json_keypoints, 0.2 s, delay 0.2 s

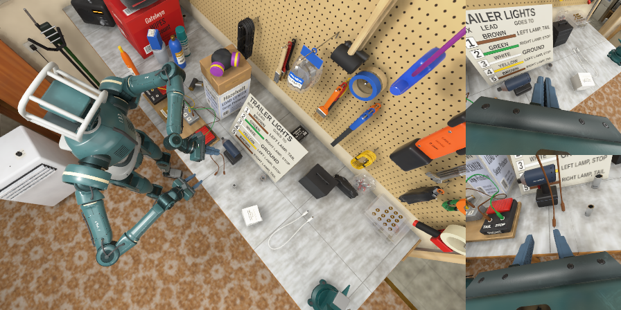R 458 -98 113, 46 71 -54, 84 -55 -1, 40. L 557 0 309, 78 14 -61, 18 -98 0, 2. Base. Camera 682 -325 1274, -5 32 -95, 99 16 0
{"right": {"points": [403.1, -182.8, 177.2, 433.1, -81.4, 113.1, 482.9, -114.2, 112.3]}, "left": {"points": [463.2, -16.6, 382.6, 558.6, -10.8, 309.2, 554.7, 11.2, 309.3]}, "base": [0.0, 0.0, 0.000]}

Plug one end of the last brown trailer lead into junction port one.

{"left": {"points": [463.1, -16.6, 382.7, 558.3, -9.6, 309.3, 554.8, 10.0, 309.3]}, "base": [-0.1, -0.2, 0.000]}
